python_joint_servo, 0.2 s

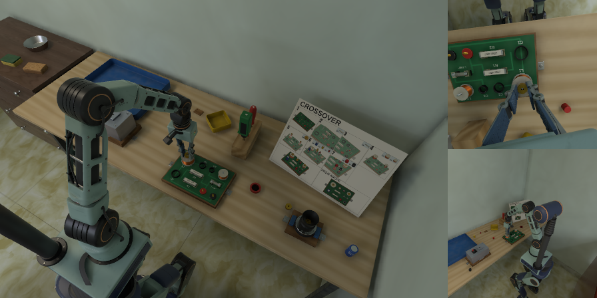R joints -9 22 -14 113 7 46 164, 467 -16 74, 0 0 -100, -14 99 0, 24. Torso joints 281. Base. Camera -67 -461 1010, 54 27 -80, 46 -89 1
arm.servo_j([-0.164, 0.393, -0.236, 1.970, 0.119, 0.796, 2.867])
arm.gripper.move(0.024)
torso.move(0.281)
base.move(0.000, 0.000, 0.000)

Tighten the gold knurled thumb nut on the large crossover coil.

arm.servo_j([-0.162, 0.392, -0.234, 1.970, 0.117, 0.795, 2.859])
arm.gripper.move(0.036)
